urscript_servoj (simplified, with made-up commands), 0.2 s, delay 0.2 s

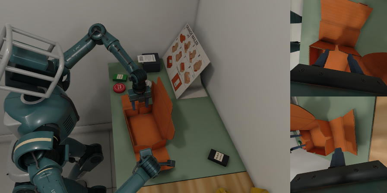R joints 109 71 -111 110 -59 59 -154, 435 -228 91, 11 57 -81, 10 -82 -56, 0. L joints 120 23 -124 97 116 -68 155, 465 96 79, 2 0 -100, 100 6 2, 59. Torso joints 256. Base. Camera 312 -721 991, 15 69 -71, 98 -21 1
right: servoj([1.9073, 1.2337, -1.9446, 1.9236, -1.0282, 1.0332, -2.6868])
right: rq_move(255)
left: servoj([2.0979, 0.3945, -2.1581, 1.6922, 2.0237, -1.1816, 2.7015])
left: rq_move(119)
set_torso([0.256])
set_base([0.000, 0.000, 0.0000])

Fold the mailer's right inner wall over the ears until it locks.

right: servoj([1.6112, 1.1158, -1.7216, 1.4599, -0.8314, 1.2780, -3.0195])
left: servoj([2.0743, 0.3927, -2.1657, 1.6838, 2.0220, -1.1732, 2.6916])
left: rq_move(117)
set_torso([0.254])
set_base([0.000, 0.000, -0.0001])
